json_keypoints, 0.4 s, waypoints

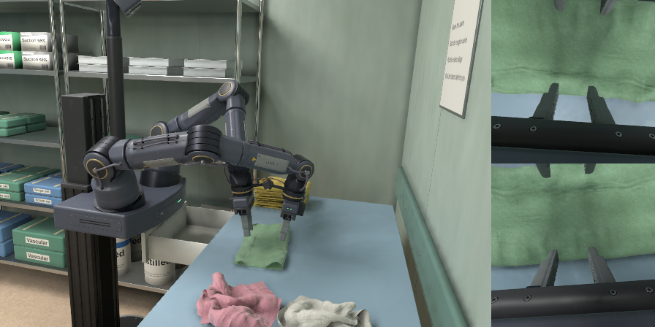R 592 -58 886, -18 -2 -98, -10 99 0, 42. L 479 -68 887, 17 2 -99, 10 -100 0, 40. Base. Camera 785 -1261 1409, -25 94 -24, 96 27 3
{"right": {"points": [612.9, -56.4, 1004.3, 595.0, -89.0, 886.2, 588.6, -27.6, 886.3]}, "left": {"points": [458.4, -69.6, 1005.3, 481.5, -97.3, 887.0, 475.6, -37.9, 887.0]}, "base": [0.0, 0.0, 0.000]}

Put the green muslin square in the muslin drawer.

{"right": {"points": [610.1, -58.8, 978.4, 592.5, -91.4, 860.1, 586.1, -29.9, 860.3]}, "left": {"points": [460.4, -71.3, 978.5, 483.7, -100.6, 860.2, 477.5, -38.2, 860.2]}, "base": [0.1, 0.0, 0.000]}
